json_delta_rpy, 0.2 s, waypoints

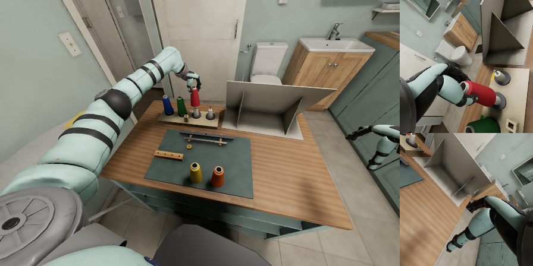R 488 -292 233, 0 0 -100, 99 15 0, 81, tips 13 -10 103, 18 89 104, 3 90 105. L 706 297 195, 0 0 -100, -91 42 0, 30, tips 13 -18 104, 18 -60 105, 3 -61 105. Base. Camera 142 30 559, 61 27 -74, 36 -93 -5

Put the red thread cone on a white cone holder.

{"right": {"position": {"x": -0.1, "y": 0.2, "z": 0.1}, "thumb": {"thumb_x": -0.1, "thumb_y": 0.0, "thumb_z": 0.0}}, "left": {"position": {"x": 0.4, "y": 0.5, "z": -24.7}, "rotation": {"roll": 0.1, "pitch": 0.0, "yaw": 0.0}, "grip": 0.19, "thumb": {"thumb_x": 0.8, "thumb_y": -12.8, "thumb_z": -3.0}, "index": {"index_x": -0.5, "index_y": 8.3, "index_z": -1.7}, "middle": {"middle_x": 0.3, "middle_y": 5.0, "middle_z": -1.3}}, "base": {"forward": 0.1, "left": 0.0, "turn_left": 0.0}}
